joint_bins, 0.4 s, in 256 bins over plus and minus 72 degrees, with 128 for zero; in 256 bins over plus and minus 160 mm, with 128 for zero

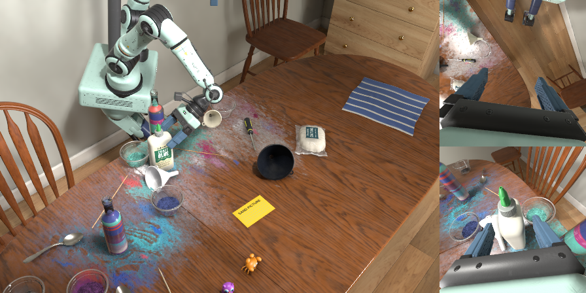R joints 21 19 -14 103 -55 82 -33, 129 -525 143, -73 -39 -57, -47 88 0, 76. L joints -55 24 -8 57 -17 107 41, 296 -25 428, 0 0 -100, 0 100 0, 94. Torso joints 282. Camera 273 -1636 1137, 3 73 -68, 100 -2 2

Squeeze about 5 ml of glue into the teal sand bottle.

128 150 120 126 117 141 140 206 128 128 128 128 128 128 128 255 128
